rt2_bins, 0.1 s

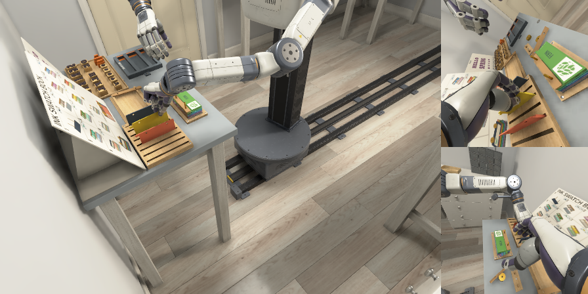R 551 -85 986, -17 42 -89, 72 67 17, 74, tips 15 2 124, 21 91 125, 4 91 125, -12 92 122, -27 93 108. L 700 29 868, 28 -16 -95, 22 97 -10, 0, tips 15 -41 124, 23 -52 125, 5 -53 125, -10 -40 61, -21 -40 55. Base. Camera 1072 717 1467, -46 -51 -72, -69 72 -6

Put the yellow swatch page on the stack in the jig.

0 128 128 128 128 128 128 59 128 128 128 128 128 128 128 128 128 128 128 128 128 128 128 128 128 141 128 128 128 255 128 128 128 128 128 128 128 128 128 128 128 128 128 128 127 128 128 128
